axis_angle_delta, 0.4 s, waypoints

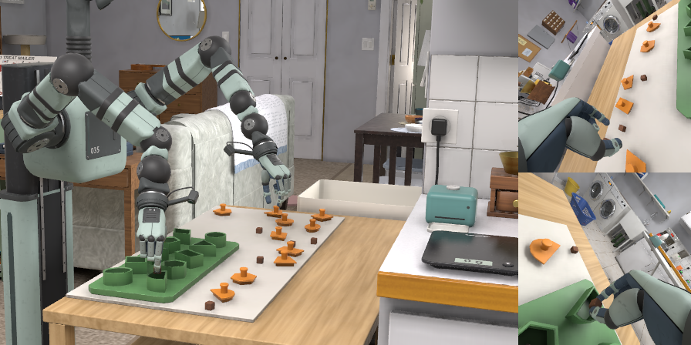R 557 -369 828, 0 0 -100, 51 -86 0, 4, tips 13 26 104, 14 48 105, 5 38 53, -8 36 47. L 589 92 879, 0 0 -100, -92 38 0, 16, tips 12 -20 104, 12 -59 105, 5 -37 62, -9 -34 55. Base. Camera 1435 -1622 1305, -45 87 -18, 89 46 2

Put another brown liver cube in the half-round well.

right position: -0.1 -0.1 -1.5; rotation: -0.18 0.24 -0.95 1.8; gripper: 0.0; thumb: 0.2 1.1 -0.3; index: 0.1 -1.1 -0.4; middle: 0.0 0.0 0.0; ring: 0.0 0.0 0.0
left position: 0.0 0.0 0.0; gripper: 1.6; thumb: 0.0 0.0 0.0; index: 0.0 0.0 0.0; middle: 0.0 0.0 0.0; ring: 0.0 0.0 0.0
base: 0.0 0.0 0.0
